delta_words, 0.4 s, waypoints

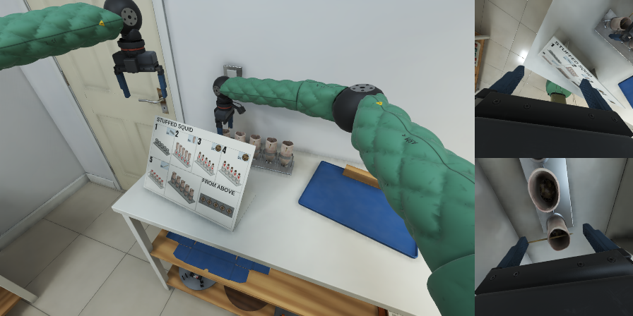R -52 518 820, 0 100 0, -34 0 -94, 108. L -295 266 652, 0 100 0, 100 0 0, 110. Base. Camera 640, 0 63 77, 100 0 0

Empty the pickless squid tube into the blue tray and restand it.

R left 5 up 2 near 16 L right 0 B500500500
